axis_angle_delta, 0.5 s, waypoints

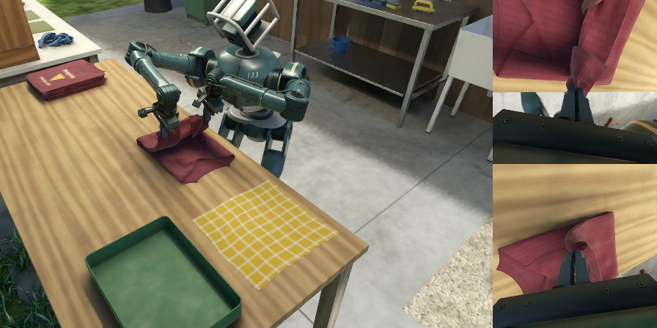R 453 -169 148, -18 -34 -92, -45 -80 39, 5. L 286 -74 146, -18 -33 -92, -44 -81 38, 4. Base. Camera 1420 547 926, -73 -29 -62, -37 93 0

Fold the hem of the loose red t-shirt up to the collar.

right position: 1.7 2.9 -3.2; rotation: -0.89 0.45 0.00 5.8; gripper: 0.6
left position: 1.5 2.9 -3.3; rotation: -0.89 0.45 -0.01 5.9; gripper: 0.0
base: 0.0 0.0 0.0
